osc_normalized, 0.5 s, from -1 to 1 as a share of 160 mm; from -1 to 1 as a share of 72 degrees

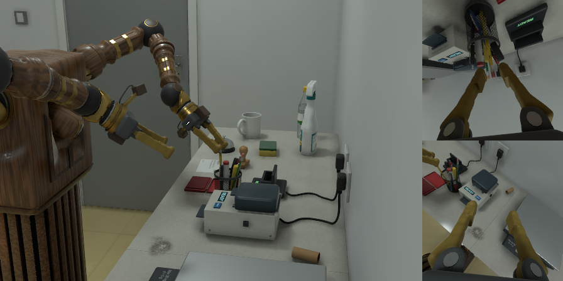R 432 -89 276, 71 38 -59, 47 -88 0, 60. L 499 235 172, 73 -23 -65, 26 96 -5, 26. Camera 776 -1144 655, -20 93 -32, 98 21 -1

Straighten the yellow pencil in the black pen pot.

[0.000, 0.000, 0.000, 0.000, 0.000, 0.000, -0.21, -0.080, 0.060, 0.282, -0.002, 0.000, -0.001, -0.04]
